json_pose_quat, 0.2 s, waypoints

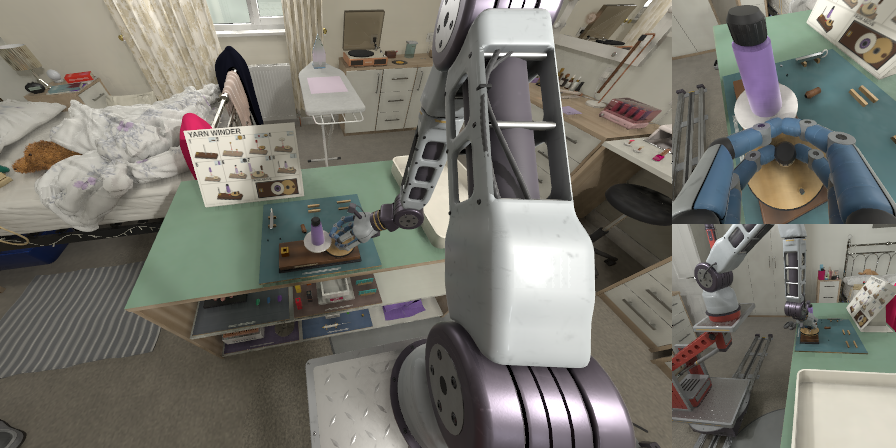R 692 97 876, 29 71 -64, 93 -37 1, 0, tips 18 -6 142, 18 4 140, -18 17 147, -18 -16 145. Base. Head -10 49. Camera 248 176 1456, 65 -11 -75, -17 -98 0
{"arm": {"position": [0.692, 0.097, 0.876], "rotation": [0.236, -0.748, -0.510, -0.353], "gripper": 0.000, "thumb": [0.018, -0.006, 0.142], "index": [0.018, 0.004, 0.140], "middle": [-0.018, 0.017, 0.147], "ring": [-0.018, -0.016, 0.145]}, "base": [0.000, 0.000, 0.000], "head": [-0.176, 0.855]}

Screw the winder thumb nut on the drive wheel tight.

{"arm": {"position": [0.691, 0.097, 0.876], "rotation": [0.247, -0.732, -0.533, -0.345], "thumb": [0.018, -0.003, 0.140], "index": [0.018, -0.001, 0.138], "middle": [-0.018, -0.007, 0.136], "ring": [-0.018, 0.007, 0.136]}, "head": [-0.176, 0.857]}
